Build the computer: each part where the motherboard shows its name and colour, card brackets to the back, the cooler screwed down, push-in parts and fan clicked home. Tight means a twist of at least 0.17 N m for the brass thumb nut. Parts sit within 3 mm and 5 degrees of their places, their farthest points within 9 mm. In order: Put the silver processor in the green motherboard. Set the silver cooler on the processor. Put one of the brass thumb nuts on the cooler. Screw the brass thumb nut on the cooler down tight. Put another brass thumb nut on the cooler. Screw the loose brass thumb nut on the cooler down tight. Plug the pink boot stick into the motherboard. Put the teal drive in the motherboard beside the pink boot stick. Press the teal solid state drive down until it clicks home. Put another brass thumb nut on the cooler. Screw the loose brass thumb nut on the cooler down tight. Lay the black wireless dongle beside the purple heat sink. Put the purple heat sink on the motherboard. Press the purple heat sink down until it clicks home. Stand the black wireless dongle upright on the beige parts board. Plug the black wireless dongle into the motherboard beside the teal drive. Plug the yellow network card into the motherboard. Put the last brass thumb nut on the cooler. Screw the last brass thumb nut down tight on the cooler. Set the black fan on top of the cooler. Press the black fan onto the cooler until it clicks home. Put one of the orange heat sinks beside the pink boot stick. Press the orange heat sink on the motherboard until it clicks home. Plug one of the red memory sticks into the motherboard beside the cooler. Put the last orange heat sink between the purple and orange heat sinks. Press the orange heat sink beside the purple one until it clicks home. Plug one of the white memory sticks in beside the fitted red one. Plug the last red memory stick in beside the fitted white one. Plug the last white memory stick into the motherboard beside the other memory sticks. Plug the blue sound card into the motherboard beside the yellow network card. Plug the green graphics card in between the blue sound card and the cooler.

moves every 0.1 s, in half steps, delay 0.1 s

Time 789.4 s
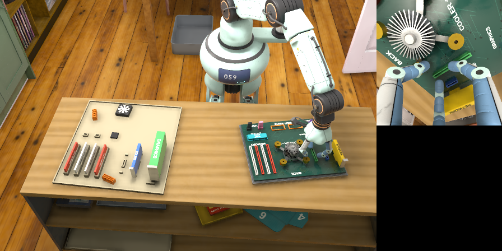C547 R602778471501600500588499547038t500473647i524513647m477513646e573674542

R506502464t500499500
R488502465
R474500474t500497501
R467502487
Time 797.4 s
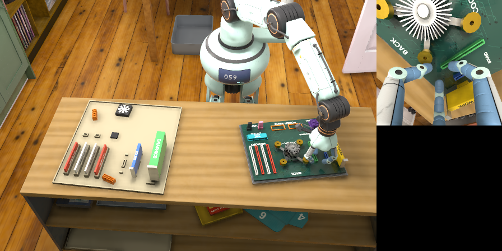C547 R604778463501600500588499547035t500478645i524513647m477513646e574682538

R461502502t500493502
R463500518t500493502
R476500534t500496501
R493498538t500499500
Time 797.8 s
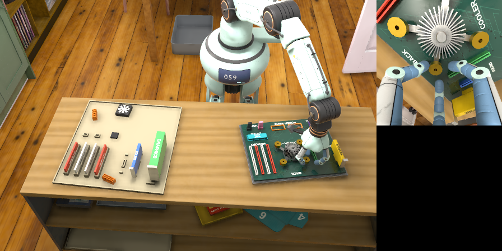C547 R597778464501600500588499547039t500471647i524513647m477513646e570679538

R513500533t500501500
R525500525t500503499
R532500511
R535500499t500504499
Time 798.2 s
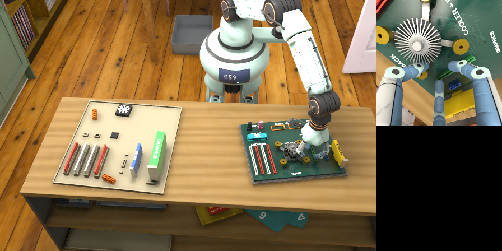C547 R600778471501600500588499547040t500470647i524513647m477513646e571673541

R533500483
R523500468t500502500
R506504464
R488502465t500499500
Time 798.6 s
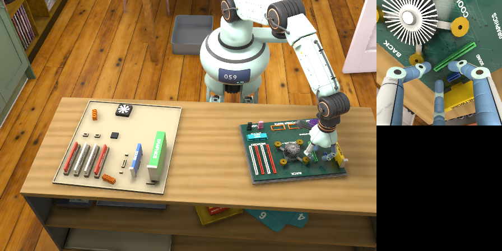C547 R605778466501600500588499547036t500476646i524513647m477513646e574680539

R474500474t500497501
R465500486t500495501
R461502502t500493502
R464502516t500492502
